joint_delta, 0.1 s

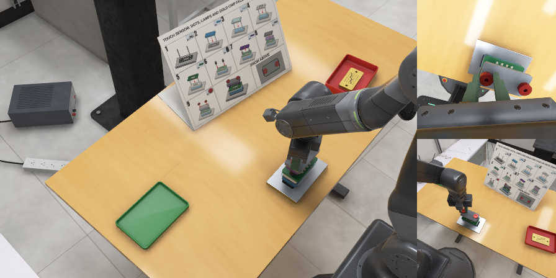R joints 2 24 112 0 44 154, 400 -76 897, 0 0 -100, 40 -91 0, 23. Torso joints 421. Base. Camera 133 565 1863, 40 -45 -80, -75 -66 0

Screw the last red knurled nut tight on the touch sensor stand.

R500501499500500499515 B500500500
